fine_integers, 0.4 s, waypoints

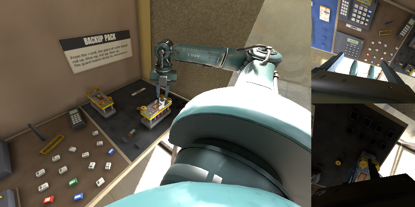R 344 -467 99, 0 0 -100, -85 -52 0, 27. L 467 105 283, 0 0 -100, 0 -100 0, 110. Base. Head -53 39. Camera 81 -68 435, 47 -62 -63, -80 -61 0
34361,-46706,9910,-27393,15364,-44,2722,46720,10451,28295,31409,17,2,11000,0,0,0,-9210,6864

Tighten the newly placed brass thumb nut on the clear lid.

34296,-46709,9912,-31301,2330,-26,1222,46708,10457,28302,31408,17,4,11000,24,-3,0,-9207,6863
